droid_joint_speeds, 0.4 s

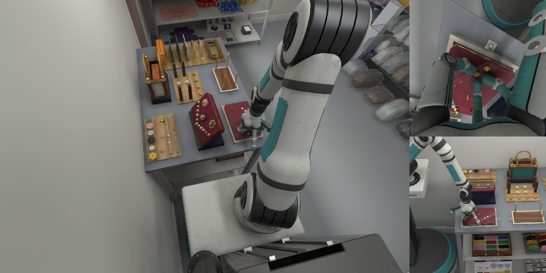R joints 21 29 127 0 23 -84, 438 -147 45, 0 0 -100, 46 89 0, 19, tips 0 -18 133, 111 -36 130, 11 14 132, -10 14 132, -109 -36 132. Torso joints 755. Base. Head -12 60. Camera 7 172 825, 49 -10 -87, -21 -98 0

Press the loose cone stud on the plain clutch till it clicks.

[0.00, -0.03, 0.01, 0.00, 0.02, 0.00, 0.88, 0.000, 0.000, 0.000, 0.000, 0.000, 0.000, 0.000, 0.000, 0.000, 0.000, 0.000, 0.000, -0.003, -0.002, -0.002, 0.000, 0.000, 0.000, 0.000, 0.00, 0.00]
